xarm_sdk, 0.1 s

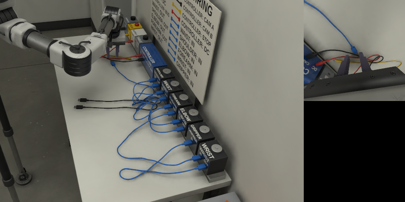R 675 79 868, 3 19 -98, -99 15 -1, 30. Base. Camera 382 -1231 1696, 28 72 -64, 95 -32 6
arm.set_servo_cartesian([674.6, 78.5, 868.0, -179.7, 11.3, -98.3])
arm.set_gripper_position(228)
base.move(0.0, 0.0, 0.0)

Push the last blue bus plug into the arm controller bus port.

arm.set_servo_cartesian([674.9, 77.5, 862.0, -179.8, 11.3, -97.7])
